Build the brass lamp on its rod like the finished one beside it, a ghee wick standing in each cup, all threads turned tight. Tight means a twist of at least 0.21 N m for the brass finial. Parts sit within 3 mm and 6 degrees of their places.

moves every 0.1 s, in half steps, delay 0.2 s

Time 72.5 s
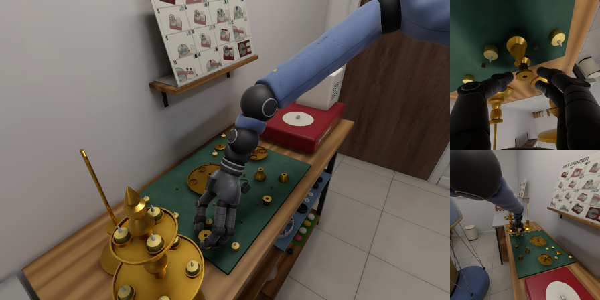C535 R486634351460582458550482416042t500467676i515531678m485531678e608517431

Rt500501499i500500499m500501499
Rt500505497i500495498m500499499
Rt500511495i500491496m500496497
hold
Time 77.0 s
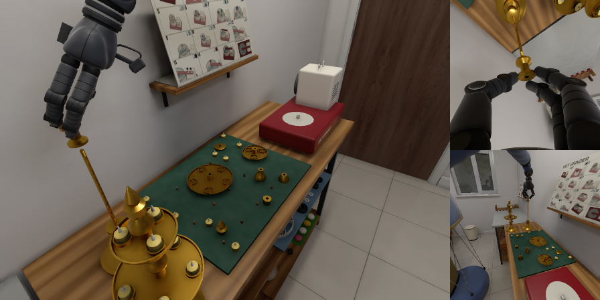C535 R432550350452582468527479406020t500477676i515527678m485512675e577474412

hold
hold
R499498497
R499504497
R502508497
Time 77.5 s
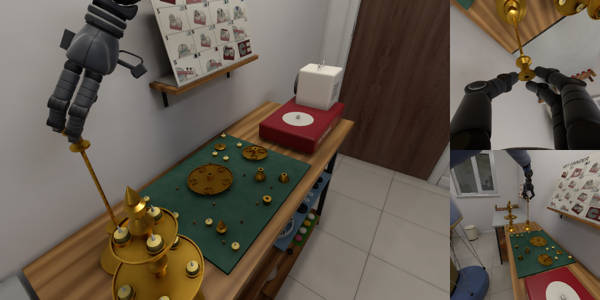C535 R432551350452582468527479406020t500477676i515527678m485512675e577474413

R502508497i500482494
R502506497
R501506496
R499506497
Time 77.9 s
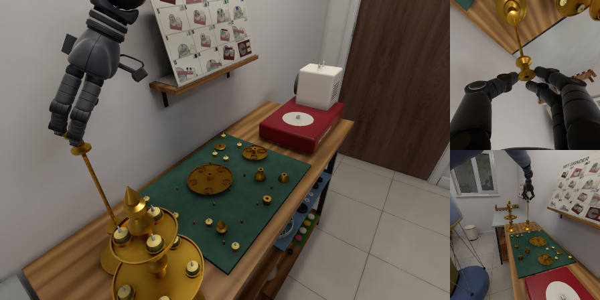C535 R432553350452582468527479406020t500477676i515527678m485512675e576475413

hold
hold
hold
R502522497e498512503
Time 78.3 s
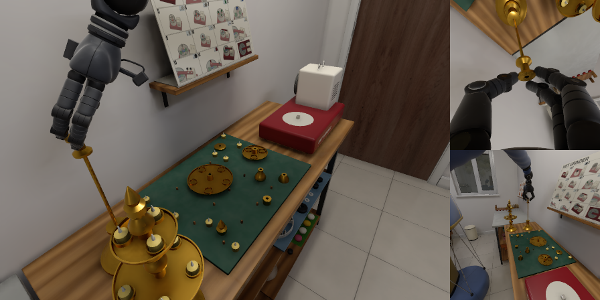C535 R432554350452582468527479406020t500477676i515527678m485512675e576476413

R502550497e494526505
R501574496e493540510
R499582497
R499588497
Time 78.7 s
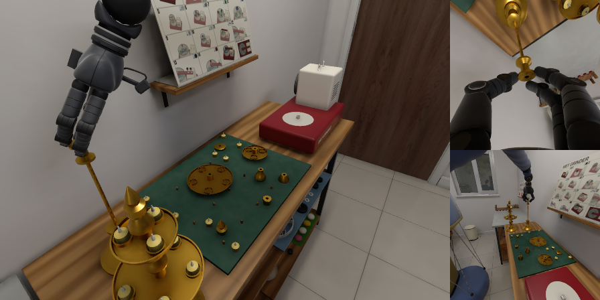C535 R432560350452582469527479406020t500477676i515527678m485512675e576479414

R502590497
R502590497e490552508
R501588498e491548506
R499584497e489550505
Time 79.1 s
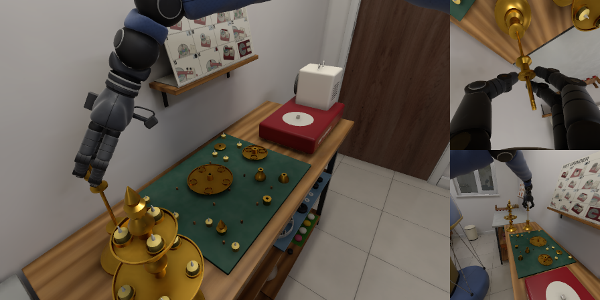C535 R432583350452582468527479406020t500477676i515527678m485512675e572492416

R502582497e488552504
R501562496e491546503
R499542497e496530502
R502528497
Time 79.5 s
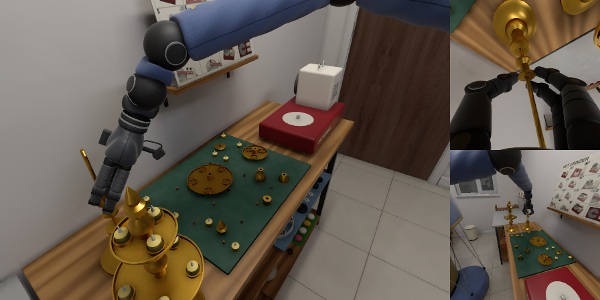C535 R432600350453582468527479406020t500477676i515527678m485512675e570499416

R502518497
R499508497
hold
hold
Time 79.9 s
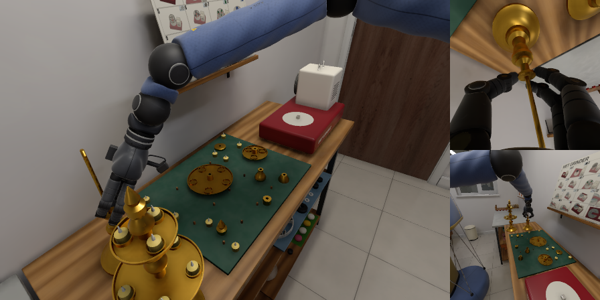C535 R432608350452582468527479406020t500477676i515527678m485512675e569504416

hold
Rt500505499i500491498
Rt500501500i500499500
Rt500499500i500501500m500502500
Rt500498499i500503499m500503500
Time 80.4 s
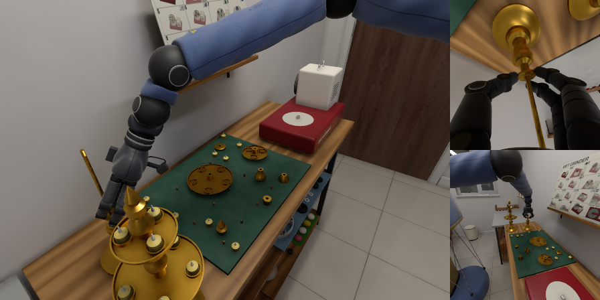C535 R432608350452582468527479406021t500476676i515527678m485512675e569504416

Rt500496499i500503499m500505500
Rt500493500i500506500m500512502
Ri500504500m500513502
Ri500500501m500512503
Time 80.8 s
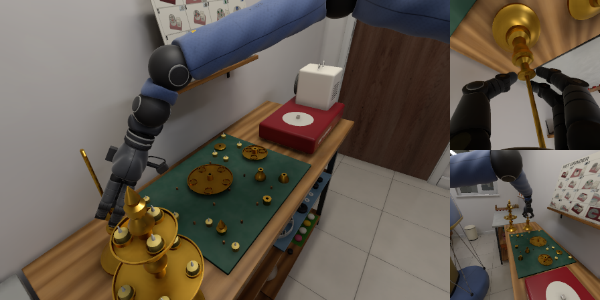C535 R432608350452582468527479406030t500472676i515531678m485518675e569504416

Ri500498500
Rm500504501
hold
Rm500502500
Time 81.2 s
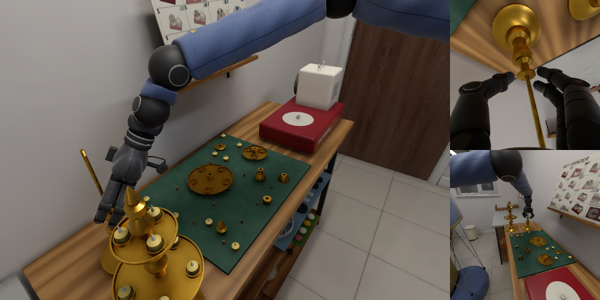C535 R432608350452582468527479406040t500468676i515532678m485530678e569504416

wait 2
R511484502
R523470509
R540468515
R556476521
R566492535500502500500e561498527
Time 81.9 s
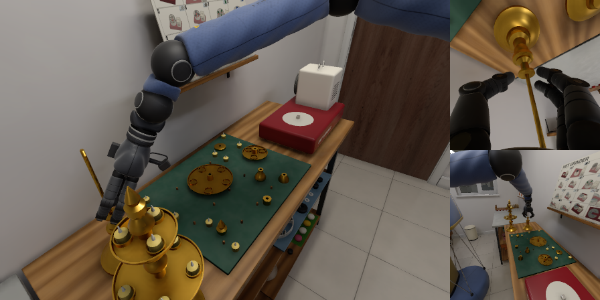C535 R435604352452582469527479406041t500468676i515532678m485531678e575502419

R569506552499504497500e572498529
R564518565499504497500
R556524574501504496500
R551524578501506496500
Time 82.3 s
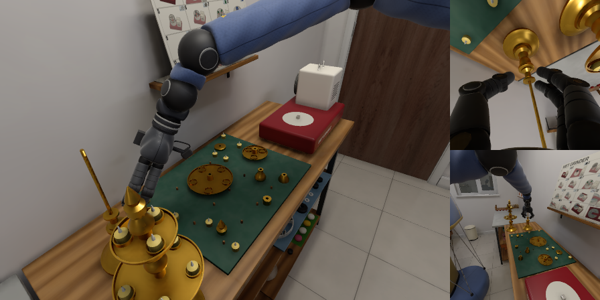C535 R450604361452582470524479405041t500468676i515532678m485531678e591502425

R551526578501506496500e554514517
R552526576501506496500e555508515
R552524576501506496500e556510514
R554528578501508496500e553514512
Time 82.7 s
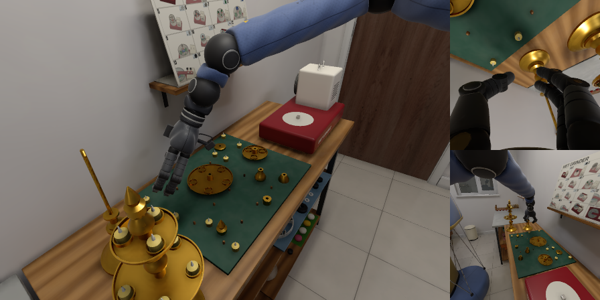C535 R460609377453583471520479404041t500468676i515532678m485531678e601504429

R551524578501506496500
R551524578501506496500
R552528576502508497500
R552528574502506497500e540510505
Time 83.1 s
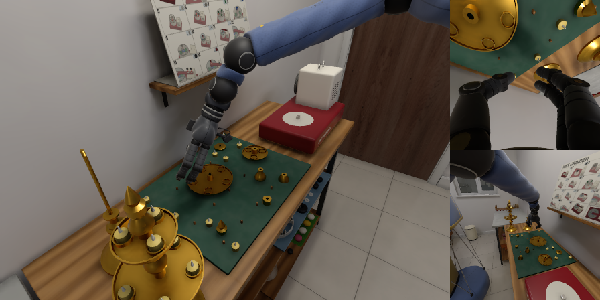C535 R471615395454585473515478404041t500468676i515532678m485531678e613506431

R546526567501506496500
R527524542
R512528515
R502520501
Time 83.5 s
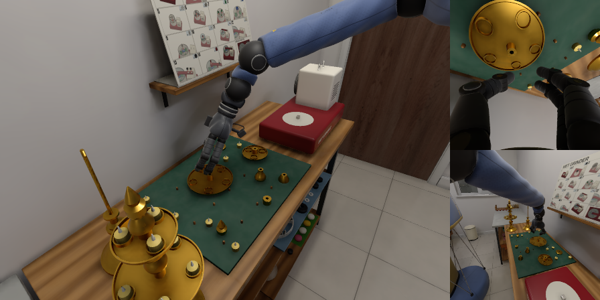C535 R482622411455586476510478403041t500468676i515532678m485531678e623508433

R501510498
R499502497
hold
hold
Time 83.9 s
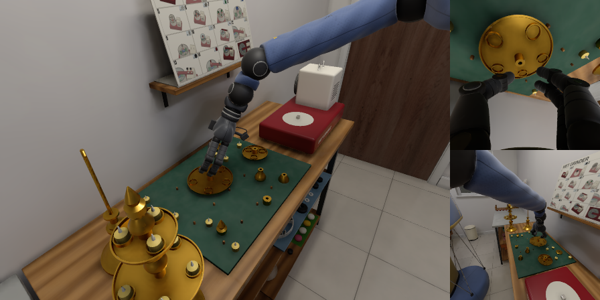C535 R484627414455586476509478403041t500468676i515532678m485531678e624511433

hold
R503506499503500499500t500504500i500495500m500496500
R503516502
R503522502t500504500i500495500m500496500
R502524501t500501500i500499500m500499500
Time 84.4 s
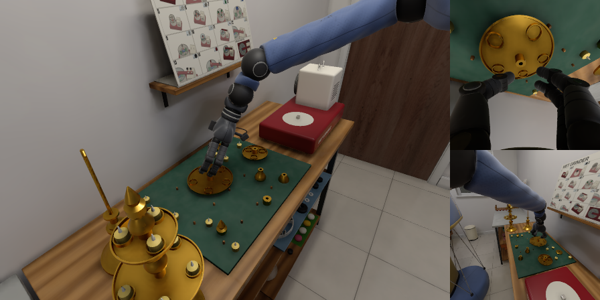C535 R484629414456587477509479403037t500470676i515529678m485529678e623512433

R501524498t500505499i500496499m500496499
R501520498t500501500i500498500m500499500
R501508498t500506499i500494499m500495499
Rt500501500i500499500m500500501
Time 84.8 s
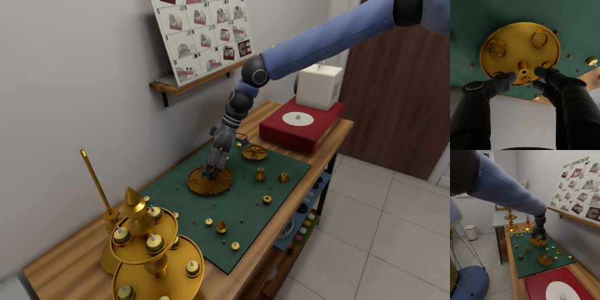C535 R484634415456587477509479403031t500473676i515526678m485527678e622514433

Rt500498501i500501501
Rt500497501i500503501
Rt500502501i500497500m500496500
Rt500504500i500495500m500495500
Rt500505500m500495500
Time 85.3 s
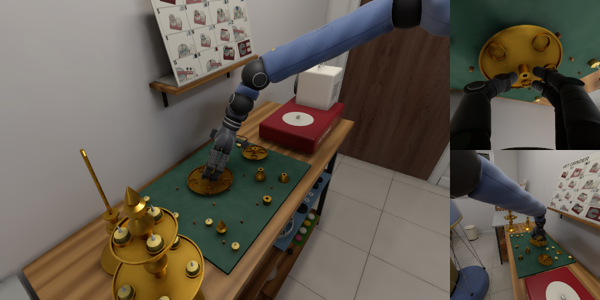C535 R484636415456587477509479403028t500474676i515524678m485525678e622515433

Rt500505500i500495500m500495500
Rt500505500i500495500m500495500
Rt500502500i500495500m500495500
Rt500499500i500500499m500495500
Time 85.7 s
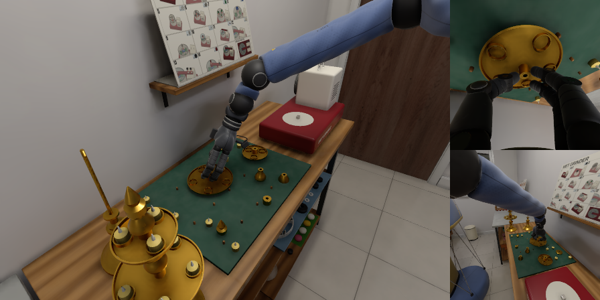C535 R484636415456587477509479403017t500479677i515519678m485519678e622515433

Ri500500499m500495500
Rm500495500
Rm500495500
Rm500495500
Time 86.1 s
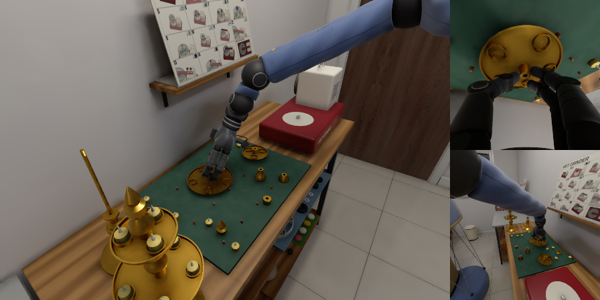C535 R484636415456587477509479403015t500479677i515519678m485514678e622515433

Rt500504499i500497499m500498499
Rt500512495i500491497m500493496
Rt500519492i500486495m500488494
Rt500520491i500484494m500488494
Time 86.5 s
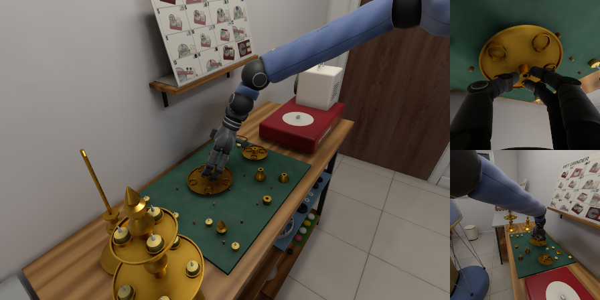C535 R484636415456587477509479403012t500479677i515518678m485509678e622515433

Ri500482493
Rt500517493i500481493
R499488497m500497499
R499476497e500488500
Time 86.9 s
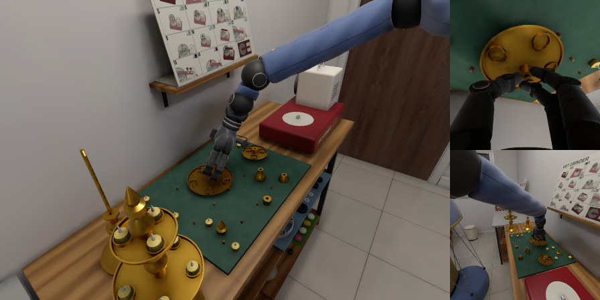C535 R484636415456587477509479403002t500484675i515519678m485498672e622515433

R501452496i500479492m500497499e507478500
R500430490e510472500
R494414469e504468498
R484408446e495466497
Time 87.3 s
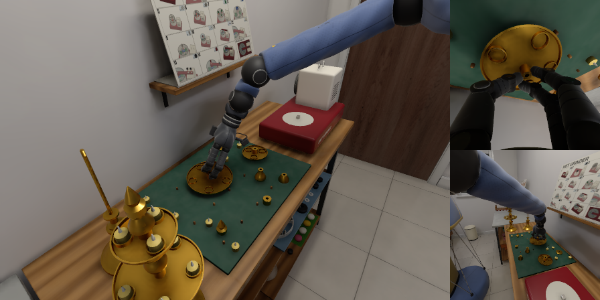C535 R484631415455587477509479403001t500485675i515519679m485498673e623512433

R478414429500498500500e482470495
R477418424500496500500e477468494
R478422422e476468493
R478422422498498499500e470470491
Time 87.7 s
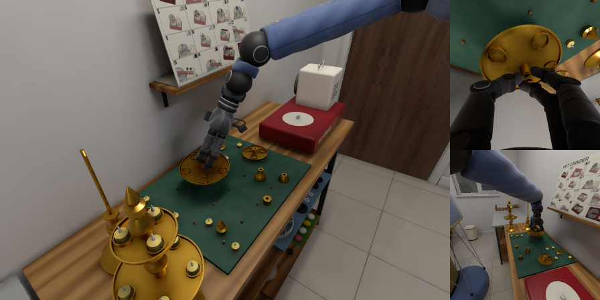C535 R480611403455586477510479403001t500485675i515519679m485498673e622502432

R477422419e470468491
R476420421500496500500i500478491m500496499e466464489
R478422422e463466487
R479422421e464462485
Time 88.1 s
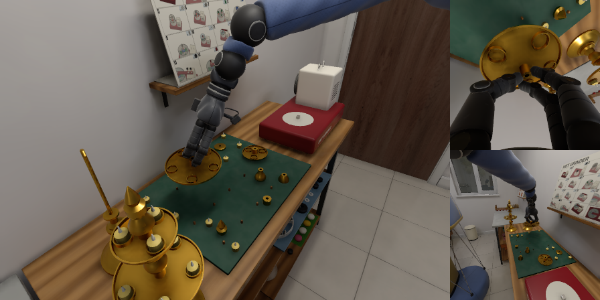C535 R476597388456586476511479403001t500485675i515519679m485498673e617496431

R479422421498498499500
R478422422
R476422421500496500500
R476424421e457458478
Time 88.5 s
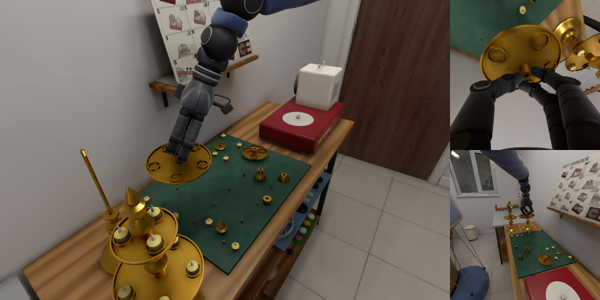C535 R471581371456587476512479403001t500485675i515519679m485497673e609487427

R473424422e452458475
R467426420500498500500e449460472
R456434422500496500500i500477490e438464467
R444442423e431466463
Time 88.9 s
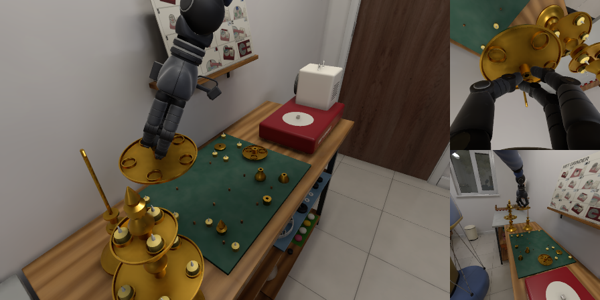C535 R465565355457587475514479403001t500485675i515519678m485497673e599478422

R434452426498498499500e423474460
R428460427e419476455
R428472425499498502500e419482452
R435484425e424492456
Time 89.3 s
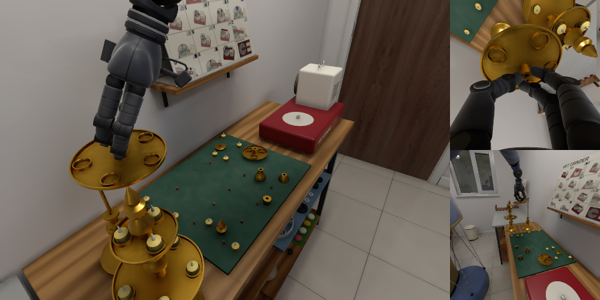C535 R453553338458587474516479403001t500485676i515519678m485497673e583469414

R454492442e443498466
R473496462
R487498479
R493498488
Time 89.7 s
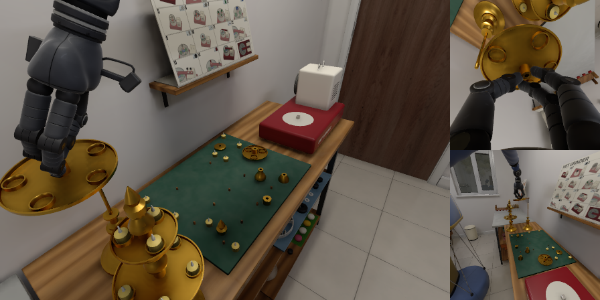C535 R438550323458587474517479404001t500485676i515519678m485497673e566465402

R497496493
hold
R501496496
hold
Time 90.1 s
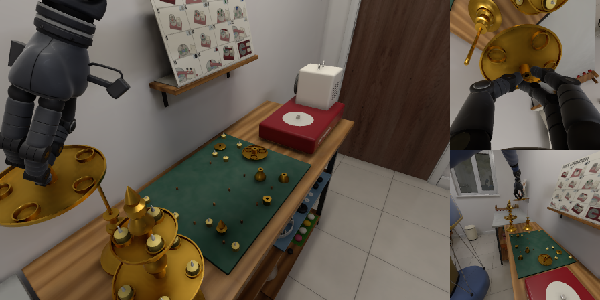C535 R436550321458587473517479404001t500485676i515519678m485497673e564466402

R502496497
hold
hold
hold
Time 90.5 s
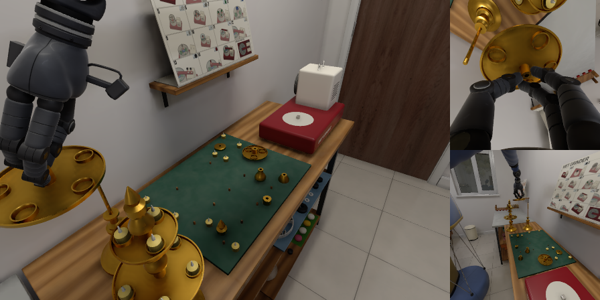C535 R436550321457586473517479404001t500485676i515519678m485497673e564466402

R497496519
R495496543498502499500
R494496559497504498500t500516494i500476490
R492494562497506498500
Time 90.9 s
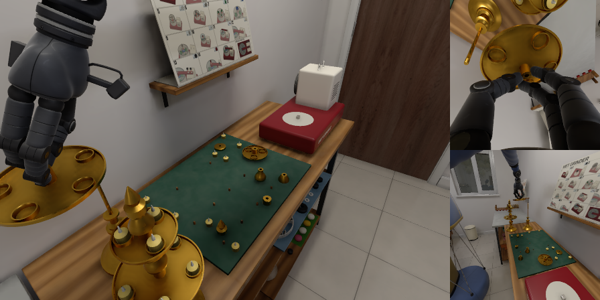C535 R436550324457586473517479404001t500485676i515519678m485497673e566467403

R490494561497506501500
R490494561497504501500e520510516
R493496560497504501500e517510514
R491494559498504499500e513514513
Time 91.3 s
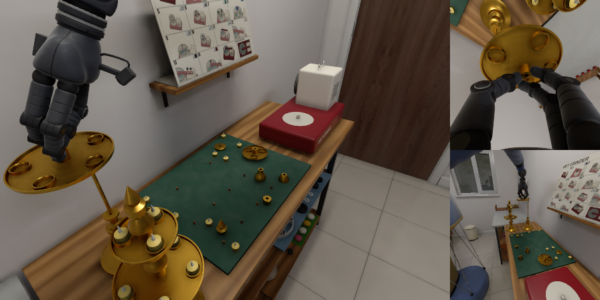C535 R434550336457586473513476404001t500484676i515518678m485496673e569469406

R496502545498504499500e508514510
R496506527e504512508
R499504509e499510504
Re499506502
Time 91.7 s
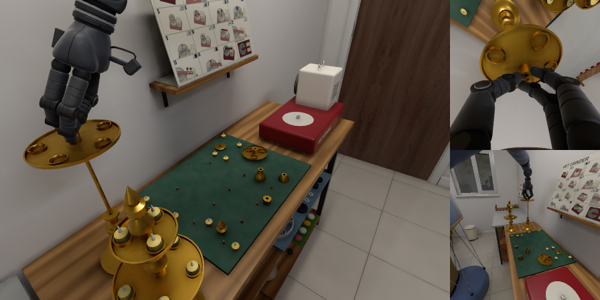C535 R432551349457586472510474404001t500484676i515518678m485496673e572471409

hold
hold
hold
R502500497498500499500
